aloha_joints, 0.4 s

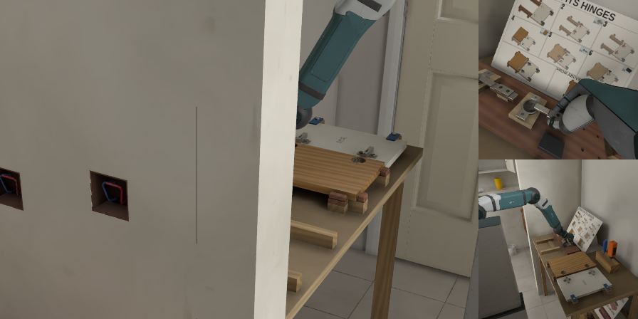R joints 65 84 69 -14 32, 371 -601 56, 35 0 -94, -1 -100 0, 3, tips 15 33 124, 16 60 125, 7 44 71. Torso joints 921. Base. Camera 1699 134 825, -81 -43 -41, -48 88 2
[1.139, 1.461, 1.207, -0.250, 0.561, 0.03, 0.015, 0.033, 0.124, 0.016, 0.060, 0.125, 0.007, 0.044, 0.071, 0.921, 0.000, 0.000, 0.000]

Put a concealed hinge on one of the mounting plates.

[1.142, 1.376, 1.289, -0.246, 0.555, 0.00, 0.017, 0.051, 0.118, 0.019, 0.042, 0.118, 0.007, 0.044, 0.067, 0.921, 0.000, 0.000, 0.000]
